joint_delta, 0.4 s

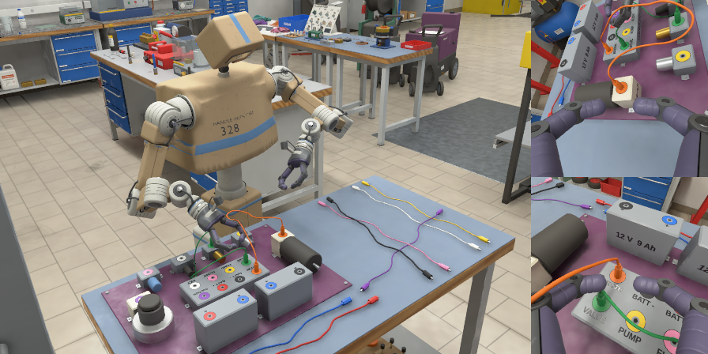R joints -5 23 30 129 -69 -38 148, 432 -344 118, 84 21 -50, 26 -97 3, 26, tips 0 -21 130, 0 21 131. L joints 58 15 -57 108 -59 -26 136, 387 -85 179, 24 -80 -56, -90 4 -44, 26, tips 0 21 130, 0 -21 131. Torso joints 493. Base. Camera 1315 -1112 906, -63 63 -44, 72 69 -4

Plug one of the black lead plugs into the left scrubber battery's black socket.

R460611504551505561616501t500500500i500500500 L547544451495494614183499t500501500i500500500 B500500500
